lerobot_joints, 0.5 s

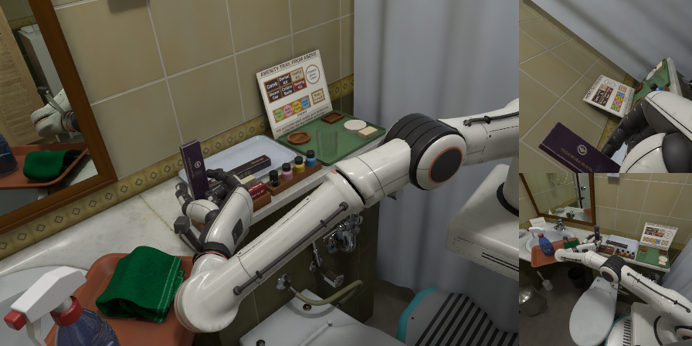R joints -67 73 41 -140 147 146, 577 510 114, 99 -17 2, -17 -99 2, 28, tips 21 33 177, 21 101 178, 9 63 97, -14 58 85, -31 57 77. Torso joints 390. Base. Camera -34 878 577, 63 -55 -55, -71 -69 -12
{"j1.pos": -67.2, "j2.pos": 73.0, "j3.pos": 41.4, "j4.pos": -140.3, "j5.pos": 147.1, "j6.pos": 146.3, "grip.pos": 21, "thumb_x.pos": 20.7, "thumb_y.pos": 32.5, "thumb_z.pos": 176.6, "index_x.pos": 20.9, "index_y.pos": 100.8, "index_z.pos": 178.2, "middle_x.pos": 9.2, "middle_y.pos": 62.9, "middle_z.pos": 97.1, "ring_x.pos": -14.1, "ring_y.pos": 58.4, "ring_z.pos": 85.2, "little_x.pos": -31.4, "little_y.pos": 56.9, "little_z.pos": 77.3, "t1.pos": 389.7, "forward.pos": 0.0, "left.pos": 0.0, "turn_left.pos": 0.0}

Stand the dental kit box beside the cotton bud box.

{"j1.pos": -69.4, "j2.pos": 70.4, "j3.pos": 45.1, "j4.pos": -142.3, "j5.pos": 151.4, "j6.pos": 144.4, "grip.pos": 20, "thumb_x.pos": 21.6, "thumb_y.pos": 32.6, "thumb_z.pos": 176.7, "index_x.pos": 20.8, "index_y.pos": 100.7, "index_z.pos": 178.1, "middle_x.pos": 8.8, "middle_y.pos": 61.4, "middle_z.pos": 105.0, "ring_x.pos": -14.1, "ring_y.pos": 57.3, "ring_z.pos": 92.8, "little_x.pos": -30.9, "little_y.pos": 56.7, "little_z.pos": 81.9, "t1.pos": 389.7, "forward.pos": 0.1, "left.pos": 0.1, "turn_left.pos": 0.0}
